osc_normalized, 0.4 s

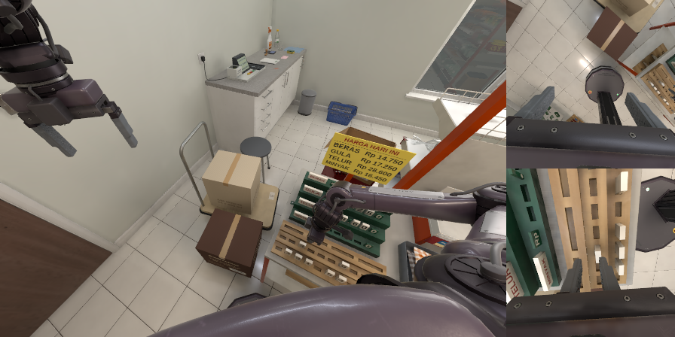R 322 -312 129, 0 0 -100, -76 65 0, 26. L 474 227 596, 0 0 -100, 0 -100 0, 110. Base. Head -14 48. Camera 132 -20 828, 65 -16 -74, -24 -97 0

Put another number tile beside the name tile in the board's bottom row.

[-0.375, 0.120, -0.239, 0.000, 0.000, 0.000, 0.53, 0.000, 0.000, 0.000, 0.000, 0.000, 0.000, -1.00, 0.000, 0.000, 0.000, 0.000, 0.000]
